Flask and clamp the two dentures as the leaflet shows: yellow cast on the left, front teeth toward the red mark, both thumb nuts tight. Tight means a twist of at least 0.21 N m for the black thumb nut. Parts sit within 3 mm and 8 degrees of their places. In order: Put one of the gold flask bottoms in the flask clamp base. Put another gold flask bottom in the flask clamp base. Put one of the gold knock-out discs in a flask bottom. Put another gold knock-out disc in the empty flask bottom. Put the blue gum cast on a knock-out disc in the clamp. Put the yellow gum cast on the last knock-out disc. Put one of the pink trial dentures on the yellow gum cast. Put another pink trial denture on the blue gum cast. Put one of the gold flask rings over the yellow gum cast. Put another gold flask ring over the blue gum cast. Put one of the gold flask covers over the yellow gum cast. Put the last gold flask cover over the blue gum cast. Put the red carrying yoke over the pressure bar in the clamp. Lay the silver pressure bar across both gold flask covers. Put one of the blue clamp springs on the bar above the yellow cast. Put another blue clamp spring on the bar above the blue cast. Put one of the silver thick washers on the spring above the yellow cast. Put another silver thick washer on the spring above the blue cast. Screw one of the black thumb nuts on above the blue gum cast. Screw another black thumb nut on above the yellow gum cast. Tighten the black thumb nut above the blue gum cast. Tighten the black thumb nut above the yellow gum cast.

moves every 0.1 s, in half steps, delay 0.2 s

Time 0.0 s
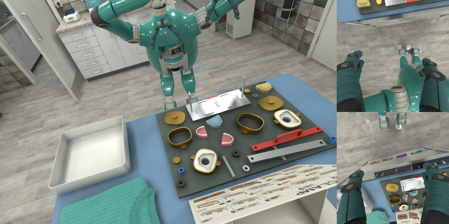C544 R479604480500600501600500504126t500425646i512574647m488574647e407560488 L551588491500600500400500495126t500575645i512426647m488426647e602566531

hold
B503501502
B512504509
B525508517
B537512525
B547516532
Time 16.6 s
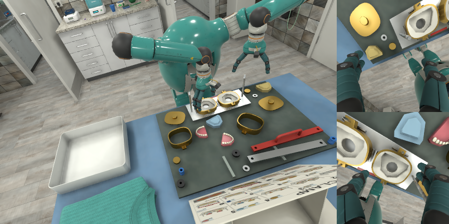C544 R516649414501600499429500429107t500437645i512562647m488561647e444567411 L576631440500600499402500522121t500570646i512432647m488432647e635573485

R432464396 L500478498502460498500t500493500i500512500m500512500
R442472416 L500484500500462500500t500494500i500512500m500512500
R456478436 L500490500500460500500t500495500i500512500m500512500
R478488466 L502496500500460500500t500494500i500512496m500512495e496488506
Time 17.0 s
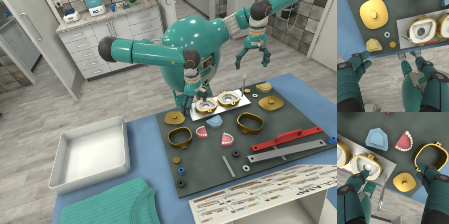C544 R503642395501600501429501429107t500437645i512562647m488561647e433569414 L576626440500600500400500497097t500559646i512445647m488446647e634571485

L502500500502460500500t500493500i500512491m500512491
L500502500502460500500t500491500i500513485m500513485
R500502500 L500502500500460498500t500490497i500511487m500511488
L500502500500460498500t500490494i500511493m500510493
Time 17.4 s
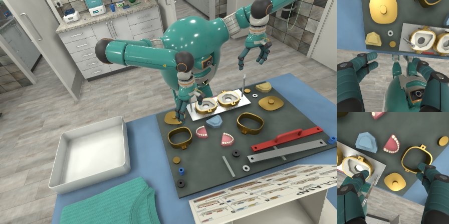C544 R499640389500600500429500429107t500437645i512562647m488561647e429571415 L576626440500600501405500467073t500552646i512462641m488462640e634569486

L500502500500460500500t500491490i500503498m500503498
L502502500500458500500t500488487i500504500m500504500
L502502500500458500500t500489490e496490506
L500504500500460500500t500491494m500502500
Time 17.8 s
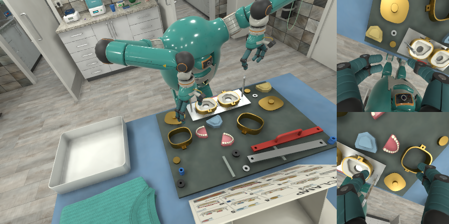C544 R498640389500600500429500429107t500437645i512562647m488561647e429571414 L576626440500600501419501441050t500538638i512472631m488472631e633569486

L500506500500460500500t500497501i500502499m500502499
L500510500502460498500t500497502i500507497m500507497
L500512500502460498500t500500499i500501500m500501500
L500524500500466500500t500498498i500499501m500499501
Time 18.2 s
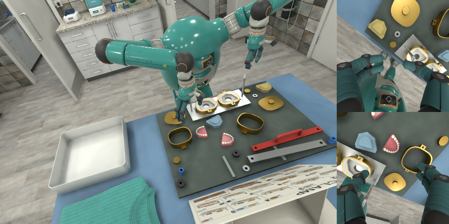C544 R498640389500600500429500429107t500437645i512562647m488561647e429571414 L576627440501600501444501417036t500529632i512476630m488476630e633567487

L500536502500474500500t500499498
L502546502500478500500e502506496
L500550500500480500500i500499500m500499500
L500550500500486500500
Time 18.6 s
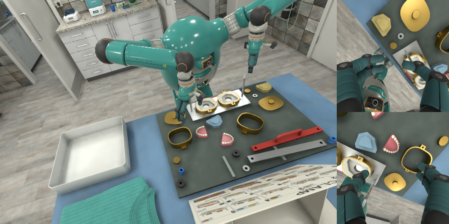C544 R499640389500600500429500429107t500437645i512562647m488561647e429571414 L576635440501600502464502407035t500527630i512475631m488475631e633568486

R500500500 L500552500500490500500
L500554500
L500552500
L500548500
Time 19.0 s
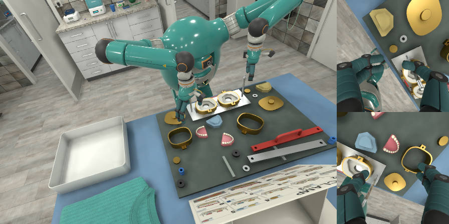C544 R498640389500600500429500429107t500437645i512562647m488561647e429571414 L576644440501600502471502404035t500527630i512475631m488475631e633570484

L500544500
L500534500e498508490
L500524500e498502494
L500520502
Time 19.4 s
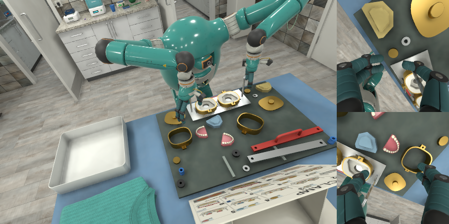C544 R499640389500600500429500429107t500437645i512562647m488561647e429571414 L576654440501600502472502404035t500527630i512475631m488475631e634575481

L500518502
L500512500
hold
hold
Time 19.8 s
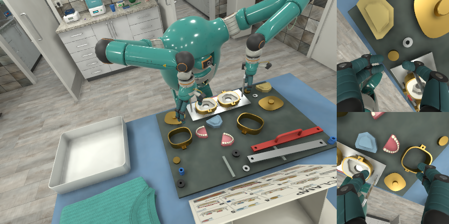C544 R499640389500600500429500429107t500437645i512562647m488561647e429571414 L576659440501600502471502404035t500527630i512475631m488475631e634576479

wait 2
Rt500499500m500501500
Rt500496500i500504500m500504500
Rt500492501i500508501m500508501
Rt500492501i500511500m500510500
Rt500492500m500508500
hold
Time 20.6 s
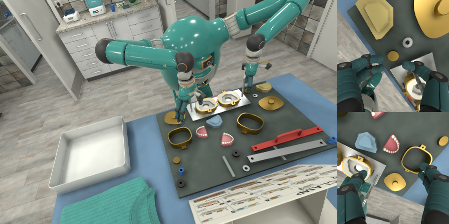C544 R499640389500600500429500429120t500431646i512568647m488568647e429571414 L576659440501600502471502404035t500527630i512475631m488475631e634576479

Ri500501500
hold
hold
L500522502
L498542502
